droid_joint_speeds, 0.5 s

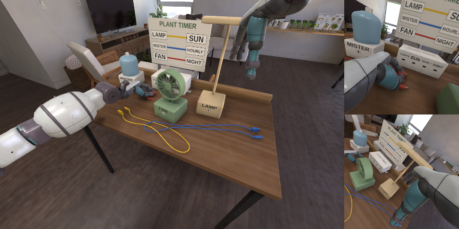R joints 132 53 -66 122 74 -98 64, 672 -172 304, 0 0 -100, 100 0 0, 119, tips 21 -14 152, 30 130 154, 6 130 155. L joints 88 49 -56 91 64 -31 58, 916 174 7, 19 -72 -66, -98 -15 -12, 0, tips 27 -71 142, 31 -95 157, 9 -54 93. Torso joints 294. Base. Camera 258 6 452, 75 5 -66, 7 -100 0

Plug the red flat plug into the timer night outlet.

[0.00, 0.00, 0.00, 0.00, 0.00, 0.00, 0.00, 0.00, 0.000, 0.000, 0.000, 0.000, 0.000, 0.000, 0.000, 0.000, 0.000, 0.00, 0.00, 0.00, 0.00, 0.00, 0.00, 0.00, 0.99, -0.004, 0.008, 0.003, 0.001, 0.007, -0.001, 0.000, 0.000, 0.000, 0.000, 0.000, 0.000, 0.000]
